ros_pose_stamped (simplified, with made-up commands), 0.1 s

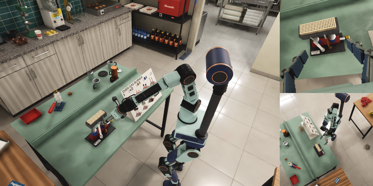R 555 250 245, 62 -15 -77, -25 -97 -1, 110. Base. Camera 124 978 1199, 21 -72 -66, -96 -29 1
pose: {position: {x: 0.5554, y: 0.2498, z: 0.2447}, orientation: {x: 0.934, y: -0.122, z: 0.335, w: 0.038}}
gripper: {position: 0.1099}
base: {forward: 0.0000, left: 0.0000, turn_left: 0.000}

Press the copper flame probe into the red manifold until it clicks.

finished: true
